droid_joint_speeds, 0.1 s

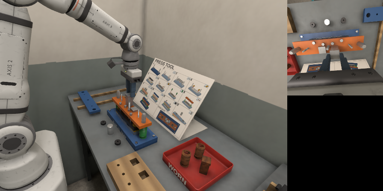R joints -9 10 110 0 59 8, 501 72 169, 0 1 -100, -1 100 1, 28. Torso joints 410. Base. Camera 187 -529 490, 48 76 -44, 85 -52 4

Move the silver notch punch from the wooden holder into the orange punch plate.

[0.01, 0.03, 0.02, 0.00, -0.04, -0.02, 1.00, 0.000, 0.000, 0.000, 0.00]
